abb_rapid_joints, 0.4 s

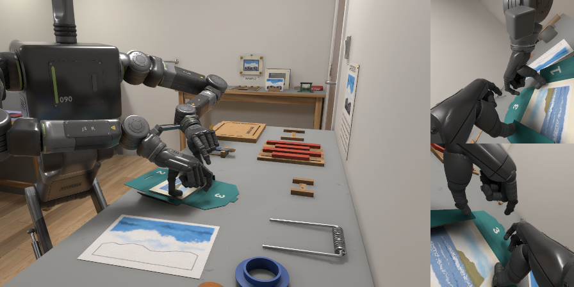R joints 76 12 -93 93 28 -50 54, 501 136 817, 23 13 -97, 68 69 25, 35, tips 14 13 110, 15 83 114, 6 44 75, -10 40 66, -21 39 59. L joints 41 72 -67 134 -17 -45 76, 454 213 867, 60 -6 -80, -74 36 -57, 47, tips 17 -5 125, 15 -91 126, 6 -44 75, -10 -41 66, -21 -39 60. Torso joints 243. Base. Camera 1109 -300 1177, -73 62 -29, 64 77 0
T_ROB_R: MoveAbsJ [76.0,11.5,-92.5,93.2,28.4,-50.2,54.1], vmax, fine, tool0;
T_ROB_R: g_MoveTo 35.4;
T_ROB_R: Set_thumb [14.0,13.0,110.2];
T_ROB_R: Set_index [15.5,83.2,114.0];
T_ROB_R: Set_middle [6.2,43.5,74.7];
T_ROB_R: Set_ring [-9.8,40.2,65.8];
T_ROB_R: Set_little [-21.0,39.4,59.3];
T_ROB_L: MoveAbsJ [40.9,71.8,-67.1,134.2,-16.8,-45.0,76.2], vmax, fine, tool0;
T_ROB_L: g_MoveTo 47.1;
T_ROB_L: Set_thumb [16.7,-4.9,124.6];
T_ROB_L: Set_index [14.8,-90.6,125.5];
T_ROB_L: Set_middle [6.2,-43.5,74.8];
T_ROB_L: Set_ring [-10.0,-40.7,66.2];
T_ROB_L: Set_little [-21.0,-39.4,59.9];
Set_torso [242.6];
Set_base [0.0,0.0,0.0];

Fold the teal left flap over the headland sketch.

T_ROB_R: MoveAbsJ [74.9,11.6,-92.8,92.7,26.7,-49.3,54.7], vmax, fine, tool0;
T_ROB_R: g_MoveTo 38.1;
T_ROB_R: Set_thumb [16.3,10.5,112.3];
T_ROB_R: Set_middle [6.2,43.6,75.0];
T_ROB_R: Set_ring [-9.8,39.5,65.7];
T_ROB_R: Set_little [-20.7,39.4,59.3];
T_ROB_L: MoveAbsJ [37.7,71.9,-67.0,132.4,-21.8,-43.4,79.4], vmax, fine, tool0;
T_ROB_L: g_MoveTo 49.6;
T_ROB_L: Set_thumb [14.5,-2.2,124.6];
T_ROB_L: Set_index [14.8,-90.8,125.2];
T_ROB_L: Set_ring [-10.1,-40.9,66.1];
T_ROB_L: Set_little [-20.7,-39.3,60.0];
Set_base [0.0,-0.1,0.0];
